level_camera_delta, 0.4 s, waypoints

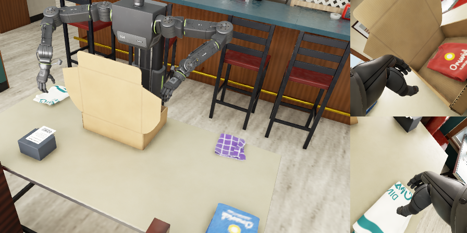R -627 928 1515, 15 93 34, -34 36 -87, 60, tips 12 3 104, 17 75 105, 4 76 105, -10 76 103, -23 77 91. L 28 832 1338, -15 97 -17, 63 23 74, 40, tips 13 -13 104, 17 -66 106, 4 -66 105, -11 -66 102, -23 -68 92. Base. Camera 1031, 5 58 82, 100 -9 0

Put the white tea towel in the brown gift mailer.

R467526496507505499499t500500500i500500500m500500500r500500500l500500500 L539498486497497502501t500500500m500500499r500500500l500500500 B500500500
